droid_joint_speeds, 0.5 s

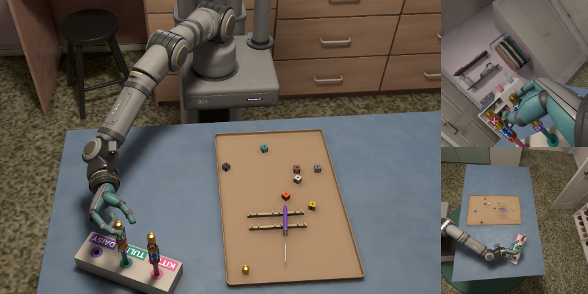R joints 31 69 -3 46 -64 -48 146, 733 -226 1008, 68 73 -3, 73 -68 0, 12, tips 13 23 104, 13 59 106, 6 37 59. Torso joints 515. Base. Camera 1356 -87 1852, -70 6 -71, 8 100 0

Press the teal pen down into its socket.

[0.00, 0.00, 0.00, 0.00, 0.00, 0.00, 0.00, 0.88, 0.000, 0.000, 0.000, 0.000, 0.000, 0.000, 0.000, 0.000, 0.000, 0.000, 0.000, 0.000, 0.000]
